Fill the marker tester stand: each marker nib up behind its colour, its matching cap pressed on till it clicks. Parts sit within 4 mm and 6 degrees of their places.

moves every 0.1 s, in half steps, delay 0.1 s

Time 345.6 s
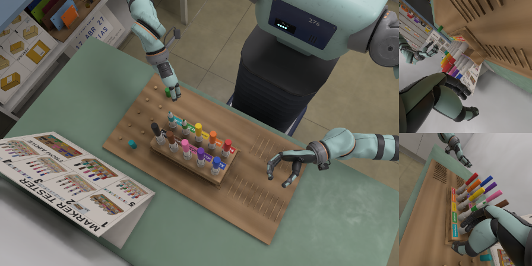C571 R476700357500600499539499408030t513518604i518561606m504561605e452661449 L551694283445498416583493445026t513480605i518441605m504441606e665674303

R478548541504494501500
R488530527
R494514513502498502500
R499502504
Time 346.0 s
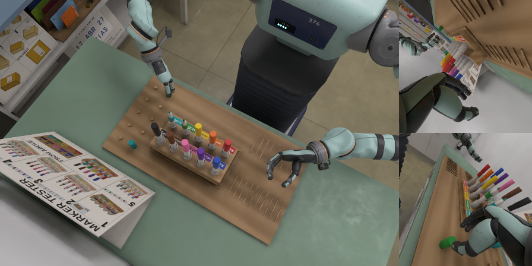C571 R470711366500600500543500410030t513518604i518561606m504561605e455661458 L551694283445499416584493445026t513480605i518441605m504441606e665674303

R502498500500500500500
hold
R502498502
R502506502
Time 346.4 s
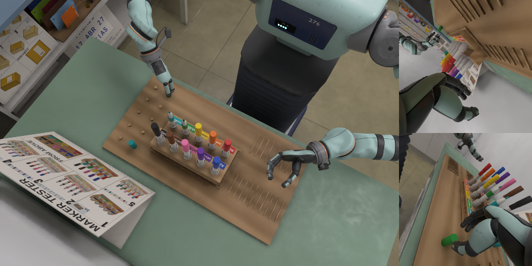C571 R470712366500600500543500410030t513518604i518561606m504561605e455661459 L551694283445499416584493445026t513480605i518441605m504441606e665674303

R502516502
R502526502
R502530502
R502524502
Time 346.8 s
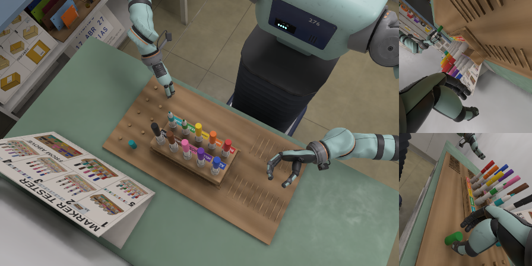C571 R470717366500600500543500410030t513518604i518561606m504561605e455664459 L551694283445499416584493445026t513480605i518441605m504441606e665674303

R502516502
hold
R502500500
hold
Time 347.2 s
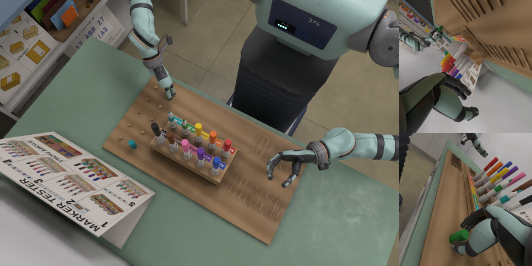C571 R470720366500600500543500410030t513518604i518561606m504561605e456667458 L551694283445499416584493446026t513480605i518441605m504441606e665674303

hold
Rt500502500i500496499m500497500
R502496502t500504500i500493499m500495500
Ri500494500
Rt499504500i500496500m500495500
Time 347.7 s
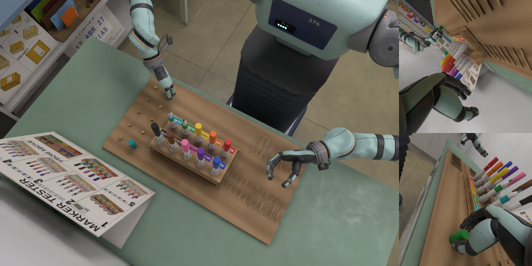C571 R470720366500600500543500410024t513520604i518556605m504557605e456667458 L551694283445499416584493446026t513480605i518441605m504441606e665674303

Rt499503500i500496500m500495500
Rt500503500i500495500m500495500
Rt500503500m500495500
Rt500504500i500495500m500495500
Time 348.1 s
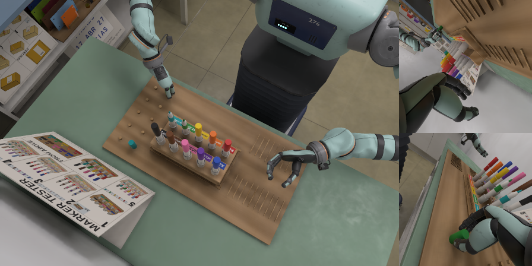C571 R470720366500600500543500410016t513523604i518551605m504552605e456667458 L551694283445499416584493446026t513480605i518441605m504441606e665674303

Rt500499500i500499500m500499500
Rt500504499i499497499
Rt501508498i499496498m500499499
R502488502t501508498
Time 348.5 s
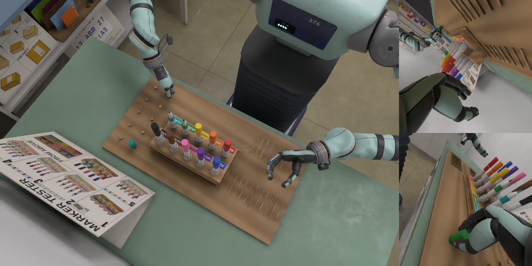C571 R470720366500600500543500410014t513523604i518550605m504551606e456667458 L551694283445499416584493446026t513480605i518441605m504441606e665674303

R502476500i500495499m500497499
R505458493500502500500t500506499i500496499
R508438485500504500500
R512424473500506500500
